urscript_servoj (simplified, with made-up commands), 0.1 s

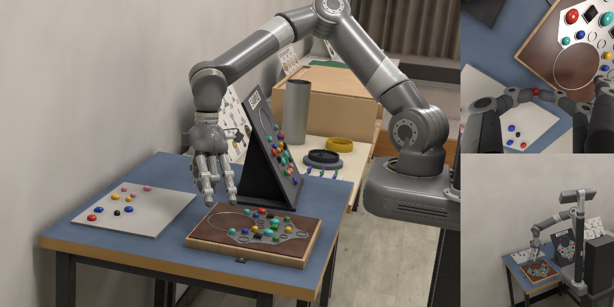R joints 30 48 64 104 -60 70 -99, 555 180 914, -7 10 -99, -62 78 13, 8, tips 0 -19 159, 30 111 168, 0 13 160, -30 111 168. Torso joints 721. Camera 74 1777 1525, 24 -93 -29, -96 -28 8
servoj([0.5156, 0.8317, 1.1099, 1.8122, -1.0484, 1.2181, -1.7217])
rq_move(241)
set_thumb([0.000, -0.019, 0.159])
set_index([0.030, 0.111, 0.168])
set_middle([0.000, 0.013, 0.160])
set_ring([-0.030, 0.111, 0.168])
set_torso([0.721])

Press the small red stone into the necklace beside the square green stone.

servoj([0.5512, 0.7956, 1.1735, 1.9439, -1.0328, 1.1575, -1.6412])
rq_move(255)
set_thumb([0.000, -0.016, 0.157])
set_index([0.030, 0.111, 0.167])
set_middle([0.000, 0.008, 0.158])
set_ring([-0.030, 0.112, 0.167])
set_torso([0.722])
